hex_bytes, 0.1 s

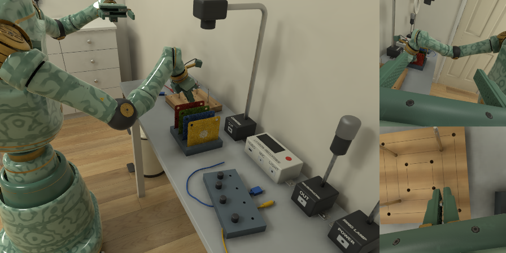R 23 495 944, 36 90 27, 61 0 -80, 5. L -284 230 1144, 44 7 -90, -89 -7 -44, 110. Base. Camera 558, 2 55 83, 100 -4 0

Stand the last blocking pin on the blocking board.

7F97F5805801807800C8C800800800800800800000800800800
